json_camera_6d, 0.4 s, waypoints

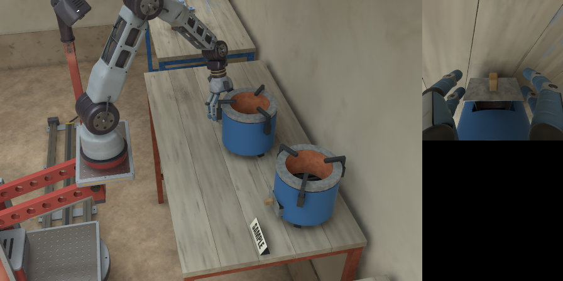R 57 -116 1973, 17 91 39, 85 -33 41, 108, tips 18 -62 147, 18 62 147, -18 62 147, -18 -62 147. Base. Camera 1205, -1 -78 -63
{"arm": {"position": [0.057, -0.116, 1.973], "rotation": [-0.497, -0.259, 0.828, 0.850, -0.335, 0.406], "gripper": 0.108, "thumb": [0.018, -0.062, 0.147], "index": [0.018, 0.062, 0.147], "middle": [-0.018, 0.062, 0.147], "ring": [-0.018, -0.062, 0.147]}, "base": [0.000, 0.000, 0.000]}

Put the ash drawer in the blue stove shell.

{"arm": {"position": [0.044, -0.131, 1.988], "rotation": [-0.497, -0.268, 0.825, 0.851, -0.333, 0.405], "gripper": 0.101, "thumb": [0.018, -0.059, 0.147], "index": [0.018, 0.058, 0.147], "middle": [-0.018, 0.057, 0.147], "ring": [-0.018, -0.058, 0.147]}, "base": [0.000, 0.000, 0.000]}
